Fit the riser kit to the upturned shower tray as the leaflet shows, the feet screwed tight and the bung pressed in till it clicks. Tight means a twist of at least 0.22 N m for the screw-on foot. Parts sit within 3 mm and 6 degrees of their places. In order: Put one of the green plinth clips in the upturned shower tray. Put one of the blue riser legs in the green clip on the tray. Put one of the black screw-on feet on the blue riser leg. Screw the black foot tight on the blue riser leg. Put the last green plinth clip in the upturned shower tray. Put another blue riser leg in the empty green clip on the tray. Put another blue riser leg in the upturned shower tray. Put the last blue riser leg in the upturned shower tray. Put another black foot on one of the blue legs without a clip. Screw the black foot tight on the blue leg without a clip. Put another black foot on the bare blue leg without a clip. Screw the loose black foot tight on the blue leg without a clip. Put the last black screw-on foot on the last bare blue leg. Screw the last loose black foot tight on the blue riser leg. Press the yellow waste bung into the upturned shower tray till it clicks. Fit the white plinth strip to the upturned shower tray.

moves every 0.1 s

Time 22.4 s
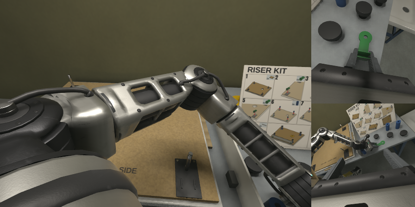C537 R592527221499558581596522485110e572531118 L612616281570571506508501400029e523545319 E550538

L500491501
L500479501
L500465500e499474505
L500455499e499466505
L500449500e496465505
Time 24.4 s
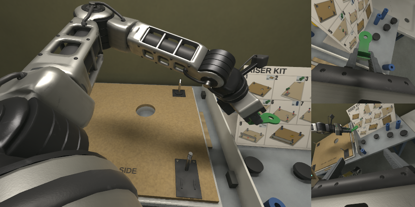C537 R592527221499558581596522485110e572531118 L568571323570570510514500401029e466518342 E550538

L453501526500498500500e441513496
L452500524500498500500e440517491
L451500522500498501500e442519485
L452500521500498501500e445521480
L462501517
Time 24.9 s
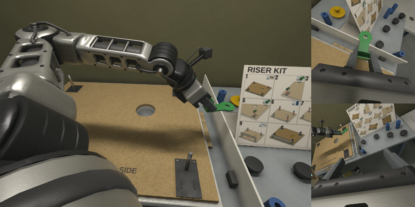C537 R592527221499558581596522485110e572531118 L542571335570570512517499402029e434528336 E550538

L474501512500499500500
L487500506
hold
hold
hold
hold
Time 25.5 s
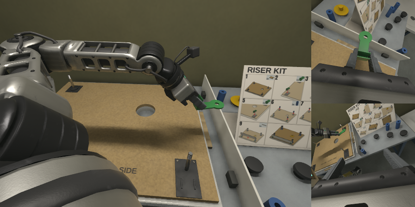C537 R592527221499558581596522485110e572531118 L537571337570570512518499402029e426532331 E550538

B500500504
B500500511
B500500519
B500500526
L499500501 B500500533
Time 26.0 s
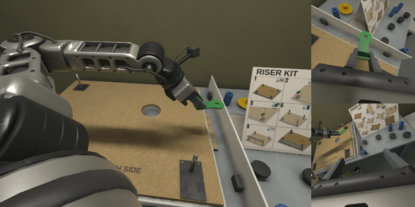C537 R592527221499558581596522485110e572531118 L537571337570570512518499402029e426532331 E550538

R500500501 B500500540
B500500547
B500500553
B500500559
B500500564
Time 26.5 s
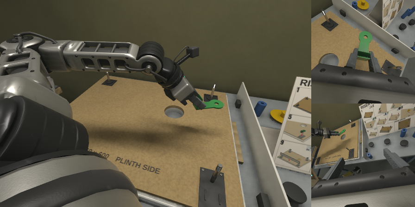C537 R592527221499558581596522485110e572531118 L537571337570570512518499402029e426532331 E550538

L499500500 B500500569
B500500572
B500500576
B500500579
B500500581
